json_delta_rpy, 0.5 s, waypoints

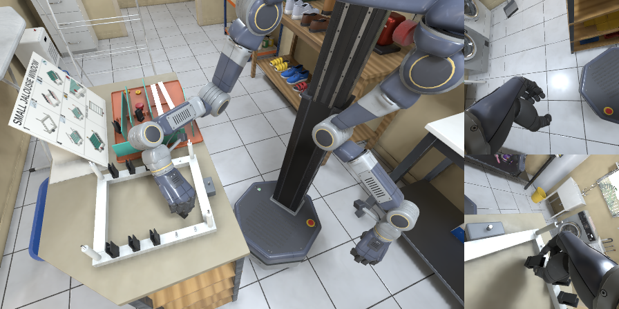R 504 -146 919, 22 0 -98, -3 100 0, 9, tips 15 29 124, 15 62 125, 7 44 66, -10 41 58, -22 41 53. L 150 349 706, -42 0 -91, -91 0 42, 38, tips 15 -20 124, 21 -73 125, 4 -74 125, -12 -74 122, -28 -76 110. Base. Camera 669 163 1547, -51 -39 -77, -62 78 1

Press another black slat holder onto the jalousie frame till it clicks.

{"right": {"position": {"x": 44.6, "y": 25.5, "z": 48.7}, "rotation": {"roll": -0.1, "pitch": 0.2, "yaw": -27.7}, "grip": 0.00, "thumb": {"thumb_x": 5.9, "thumb_y": 39.4, "thumb_z": -18.8}, "index": {"index_x": 8.0, "index_y": -38.0, "index_z": -21.0}, "middle": {"middle_x": 0.0, "middle_y": 1.0, "middle_z": -2.9}, "ring": {"ring_x": -0.9, "ring_y": 2.7, "ring_z": -2.5}, "little": {"little_x": 0.0, "little_y": 1.0, "little_z": -2.0}}, "left": {"position": {"x": 0.3, "y": 0.1, "z": 0.2}, "rotation": {"roll": 0.3, "pitch": -0.8, "yaw": 0.0}, "thumb": {"thumb_x": 0.1, "thumb_y": 0.3, "thumb_z": 0.1}, "index": {"index_x": -0.1, "index_y": -0.5, "index_z": 0.7}, "middle": {"middle_x": 0.0, "middle_y": 0.1, "middle_z": 0.0}, "ring": {"ring_x": 0.0, "ring_y": 0.2, "ring_z": 0.0}, "little": {"little_x": 0.1, "little_y": -0.4, "little_z": 0.1}}, "base": {"forward": -0.2, "left": -0.2, "turn_left": 0.0}}
